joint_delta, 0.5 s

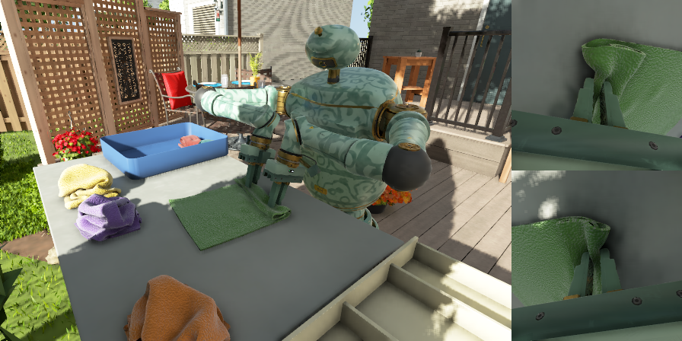R joints 113 27 -96 131 -140 104 166, 446 -59 820, 30 5 -95, -95 7 -30, 11. L joints 105 33 -89 128 105 -109 35, 474 82 821, 29 -6 -95, 95 -8 30, 10. Torso joints 152. Base. Camera 975 620 1232, -58 -72 -39, -78 62 1

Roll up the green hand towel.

R506518558392658501357496 L548475520369679482403496 B500500500
